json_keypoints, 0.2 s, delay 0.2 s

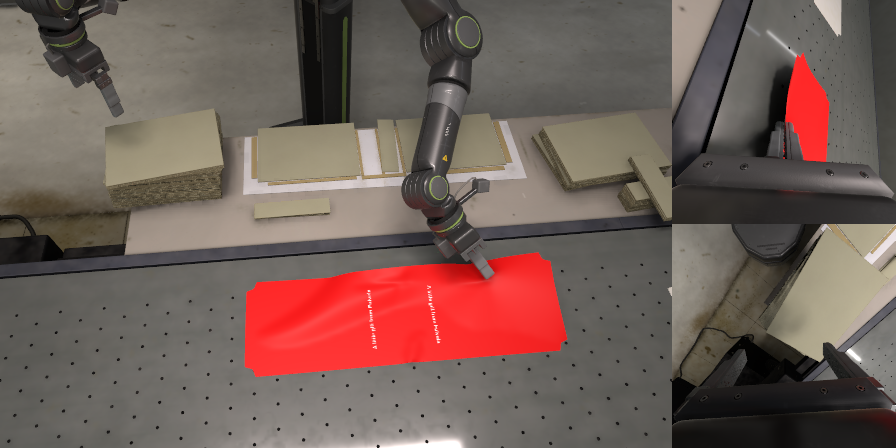R 590 58 230, 0 0 -100, 0 100 0, 110. L 321 785 25, -7 74 -67, 50 61 62, 2. Camera 866 872 919, -42 -35 -84, -64 77 0
{"right": {"points": [590.3, 57.7, 349.8, 590.0, -7.5, 229.9, 590.0, 122.5, 229.7]}, "left": {"points": [329.0, 696.5, 105.7, 326.2, 791.4, 31.4, 315.4, 778.2, 18.1]}}

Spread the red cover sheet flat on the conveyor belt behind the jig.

{"right": {"points": [589.3, 57.9, 350.2, 589.2, -7.2, 230.3, 589.3, 122.8, 230.2]}, "left": {"points": [327.8, 696.9, 106.1, 324.5, 791.2, 31.3, 314.4, 778.9, 19.0]}}
